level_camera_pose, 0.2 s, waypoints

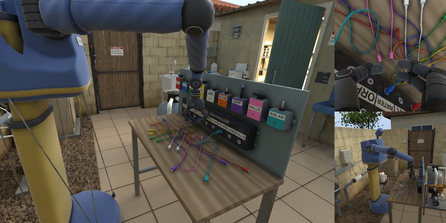R 189 428 1020, 6 100 7, -89 2 45, 30, tips 0 -27 158, 15 26 160, -15 25 160. Base. Camera 550, 1 33 94, 100 -2 0
R547607505506600507411502545030t500500500i500500500m500500500 B500500500

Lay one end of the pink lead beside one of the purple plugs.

R553616495506599508405503532030t500499500i500500501
